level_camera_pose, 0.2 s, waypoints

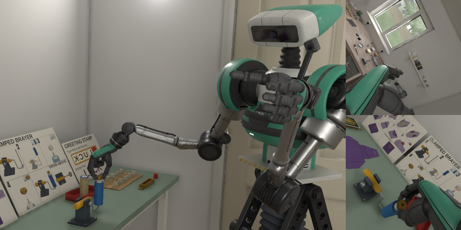R -262 511 1652, -1 100 -2, -100 -1 -9, 16, tips 14 32 124, 25 63 126, 5 63 125, -10 40 60, -21 40 54. L 139 49 738, -91 -15 -38, -36 -14 92, 96, tips 15 12 123, 21 -106 124, 4 -106 125, -13 -107 122, -28 -104 102. Base. Camera 658, 1 15 99, 100 -5 0
R434628663499600498400499491016t500500500i500500500m500500500r500500500l500500500 L535512434409485462464486592096t500500500i500500500m500500500r500500500l500500500 B500500500

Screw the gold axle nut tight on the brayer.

R434628662499600498407500536000t505530486i496480493m501484492r500501498l500500499
